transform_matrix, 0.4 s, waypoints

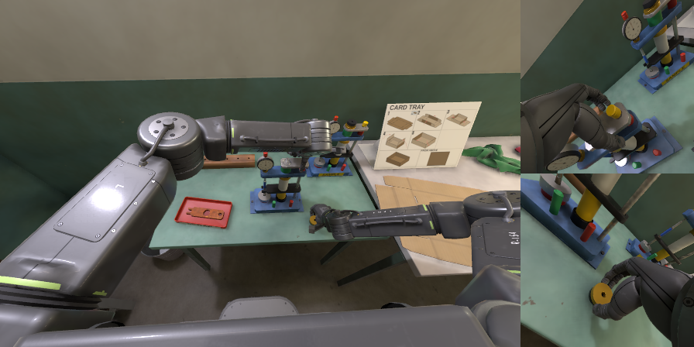R 427 -244 28, 2 0 -100, 100 -1 2, 34, tips 12 13 104, 20 60 105, 5 61 105, -9 36 47, -18 35 43. L 534 -160 260, 0 0 -100, -100 0 0, 57, tips 13 -4 104, 20 -73 105, 5 -74 106, -8 -35 50, -18 -34 46. Base. Head -3 50. Camera 131 -7 690, 64 -3 -77, -5 -100 0
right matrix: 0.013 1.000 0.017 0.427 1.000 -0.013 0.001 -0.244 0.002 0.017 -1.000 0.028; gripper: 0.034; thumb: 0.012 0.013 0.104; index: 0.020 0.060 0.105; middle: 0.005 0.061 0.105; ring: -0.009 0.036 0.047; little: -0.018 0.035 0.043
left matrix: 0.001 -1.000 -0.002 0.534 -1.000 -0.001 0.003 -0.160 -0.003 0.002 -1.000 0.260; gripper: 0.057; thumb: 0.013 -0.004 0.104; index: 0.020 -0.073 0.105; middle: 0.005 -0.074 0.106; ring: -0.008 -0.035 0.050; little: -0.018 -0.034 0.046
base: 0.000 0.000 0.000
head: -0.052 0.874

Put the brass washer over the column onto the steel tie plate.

right matrix: 0.013 1.000 0.017 0.427 1.000 -0.013 0.002 -0.244 0.002 0.017 -1.000 0.028; gripper: 0.020; thumb: 0.013 0.026 0.102; index: 0.019 0.054 0.104; middle: 0.005 0.055 0.103; little: -0.018 0.034 0.043
left matrix: 0.001 -1.000 -0.002 0.535 -1.000 -0.001 0.003 -0.161 -0.003 0.002 -1.000 0.277; gripper: 0.056; index: 0.020 -0.074 0.105; middle: 0.005 -0.075 0.105; ring: -0.008 -0.034 0.054; little: -0.018 -0.033 0.049
head: -0.051 0.874
